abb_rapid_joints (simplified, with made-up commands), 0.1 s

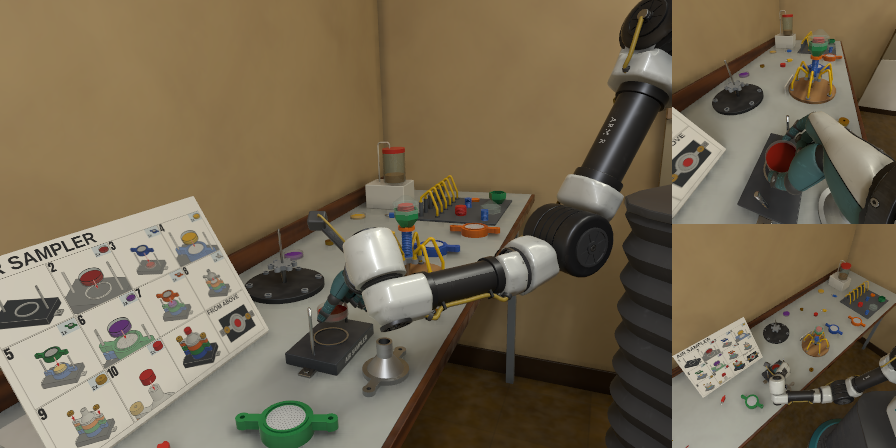R joints 26 0 65 -50 -98 149, 492 -395 82, 40 -47 -79, -76 -65 0, 32, tips 15 15 124, 15 78 125, 6 45 62, -10 43 56, -22 42 51. Torso joints 401. Base. Camera 756 352 461, -34 -90 -28, -93 37 -7
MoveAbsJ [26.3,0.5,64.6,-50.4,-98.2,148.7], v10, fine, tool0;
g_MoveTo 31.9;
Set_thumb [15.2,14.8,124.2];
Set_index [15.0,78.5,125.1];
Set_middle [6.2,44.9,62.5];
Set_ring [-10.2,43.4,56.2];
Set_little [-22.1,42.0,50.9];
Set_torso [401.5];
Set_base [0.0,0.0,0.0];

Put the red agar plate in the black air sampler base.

MoveAbsJ [26.7,0.9,60.6,-49.5,-95.6,151.3], v200, fine, tool0;
g_MoveTo 16.7;
Set_thumb [16.2,29.6,122.2];
Set_index [16.3,64.0,123.2];
Set_middle [6.2,44.7,62.7];
Set_ring [-10.3,43.7,56.1];
Set_little [-21.4,41.2,50.5];
Set_base [0.0,0.1,0.0];
